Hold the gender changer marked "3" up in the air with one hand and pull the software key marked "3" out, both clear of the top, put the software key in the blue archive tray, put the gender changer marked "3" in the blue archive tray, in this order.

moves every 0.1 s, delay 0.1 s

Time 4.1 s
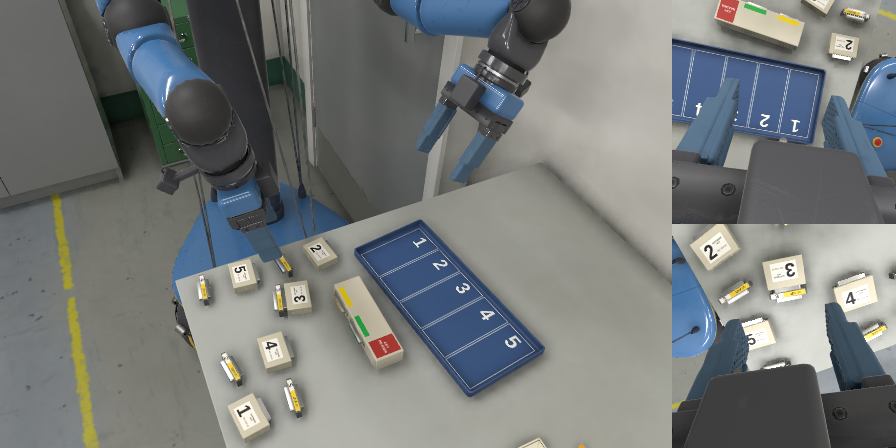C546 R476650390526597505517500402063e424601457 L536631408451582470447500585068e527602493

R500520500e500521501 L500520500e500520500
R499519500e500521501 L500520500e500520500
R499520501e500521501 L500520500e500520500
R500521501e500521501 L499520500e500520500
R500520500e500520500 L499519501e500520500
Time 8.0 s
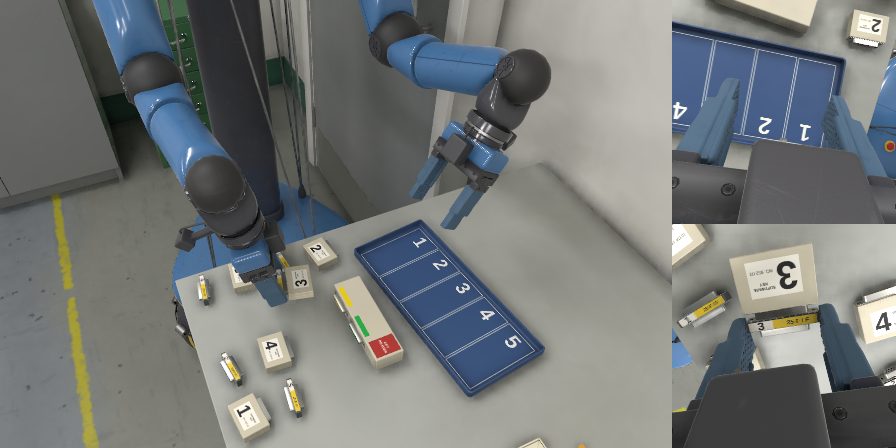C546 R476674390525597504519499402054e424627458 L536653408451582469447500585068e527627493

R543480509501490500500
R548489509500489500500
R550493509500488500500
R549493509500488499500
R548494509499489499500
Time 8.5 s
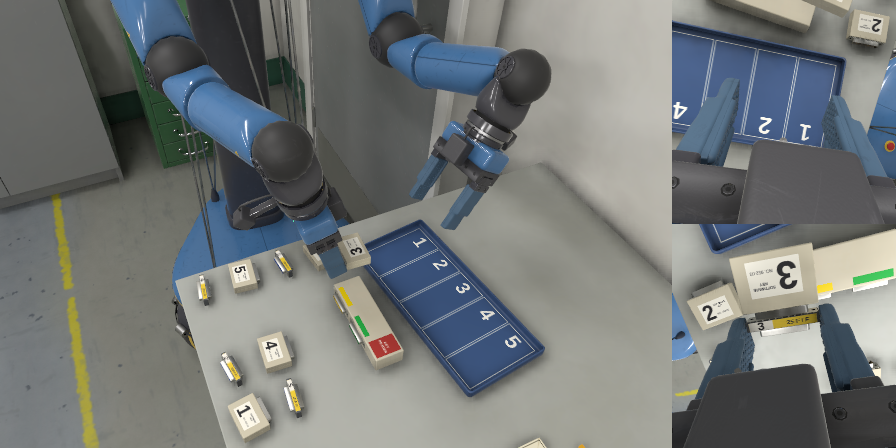C546 R497665394524597510536501407054e438616452 L536653408452582469447500585068e527627493

R544495509499490499500
R533495507500493500500
R520497504500496500500
R509498501
R502499500500499499500
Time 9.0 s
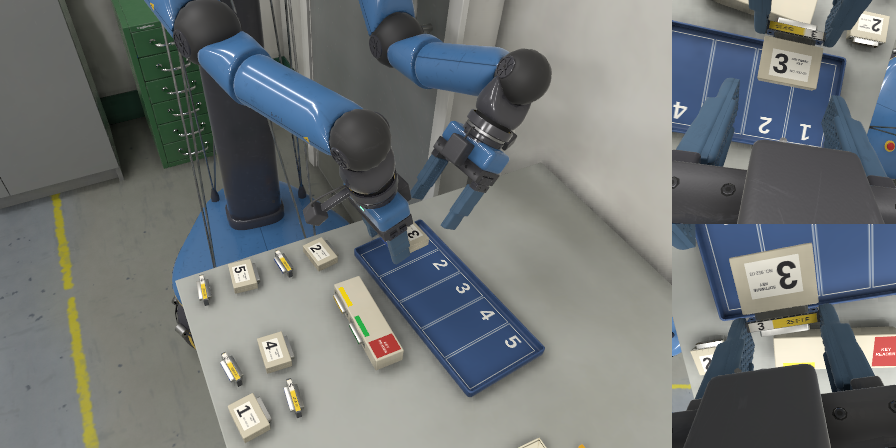C546 R521662399521597514552500415054e453599449 L536653408451582469447500585068e527627493

hold
hold
L497504499
L492509496
L487512493
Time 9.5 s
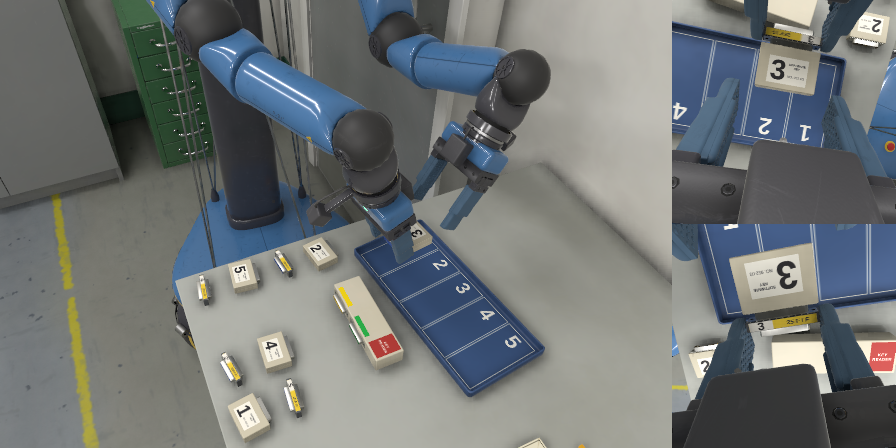C546 R521662399522597514553500415054e453599448 L535654407451582469447500585068e526627493

L485514492
L487512493
L491508495
L495504498
hold
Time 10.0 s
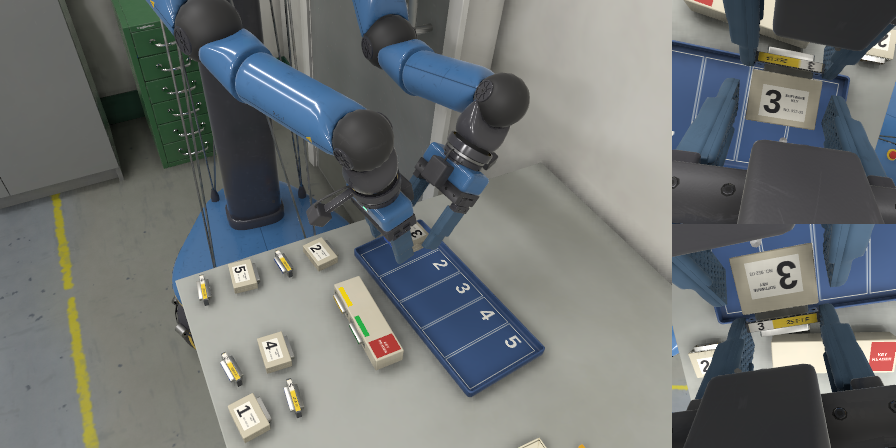C546 R521662399522597514553500415054e453599448 L529660403451582470447500585068e523628492

hold
L500499500500500500470
hold
hold
hold
hold
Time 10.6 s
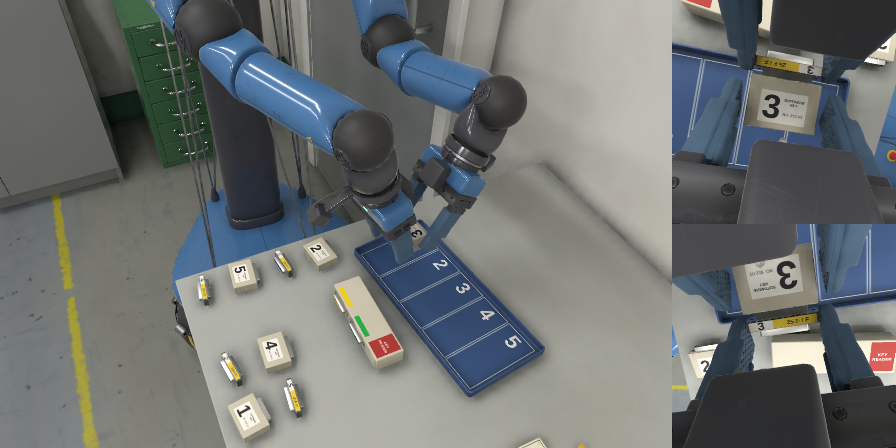C546 R521662399522597514553500415054e453599448 L528661403451582470447500585057e523628492

hold
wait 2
L504500503
L508500505
L511500507
L513500508
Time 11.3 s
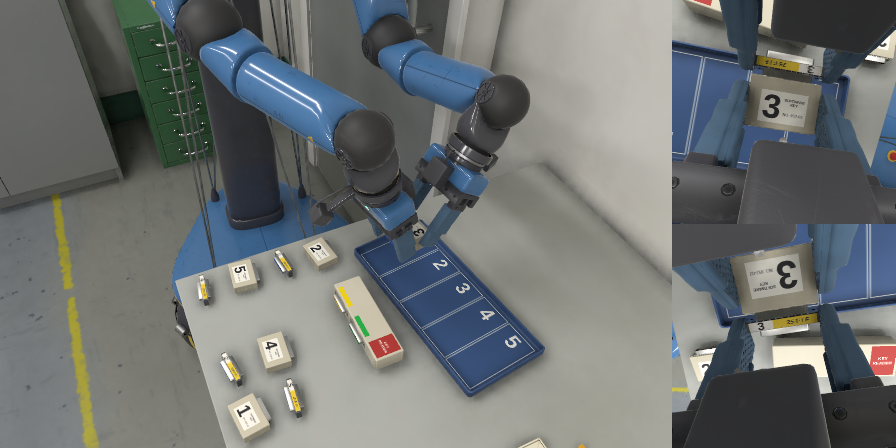C546 R522662400523596514553500415054e453599449 L529661404451581469447500585054e524628493

L516500510
L518500511
L513499508
L508499505
L504499503
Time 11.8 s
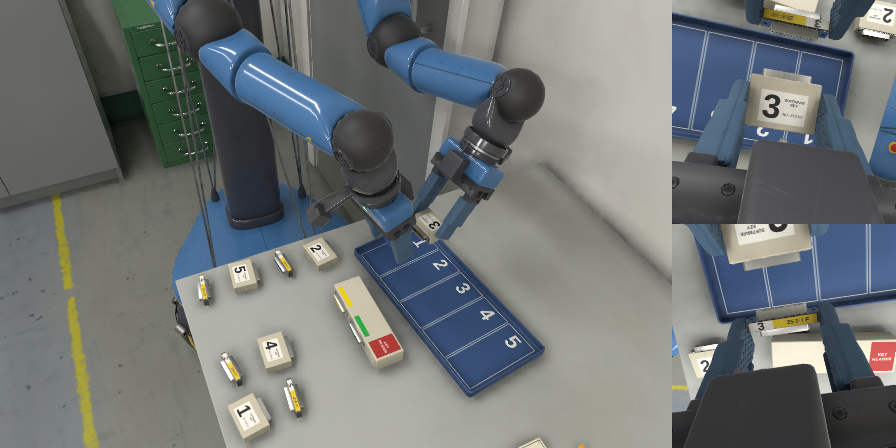C546 R521662399522597514553500415054e453599448 L536661408451582469447500585054e526629494

hold
hold
L503507499
L506516497
L510529494
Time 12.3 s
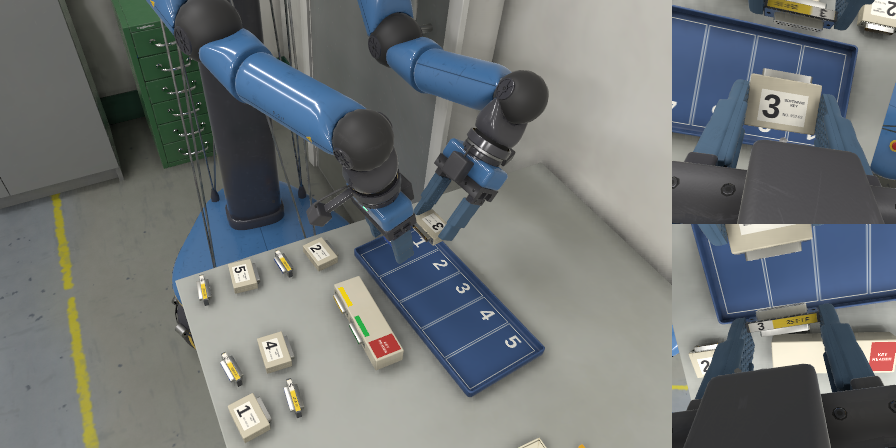C546 R521662399522597514553500415054e453599448 L537662409451582470447500585054e527628494

L512540492500500500500
L510540494
L505533498
L501522500
L500512500
